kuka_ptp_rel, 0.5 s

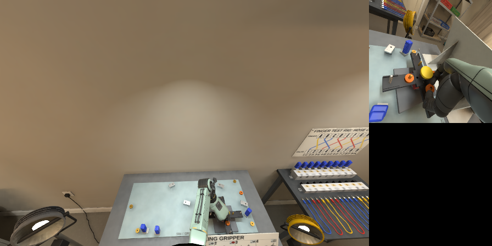R joints 11 10 76 -31 -102 117, 465 -186 101, 4 2 -100, -65 -76 -4, 9, tips 22 36 129, 24 74 131, 8 54 76, -14 52 67. Torso joints 835. Base. Camera 117 6 1070, 80 5 -60, 7 -100 0

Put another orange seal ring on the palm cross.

PTP_REL {A1 0.03, A2 0.35, A3 -2.31, A4 0.19, A5 1.71, A6 1.00}
GRIP(0.0)
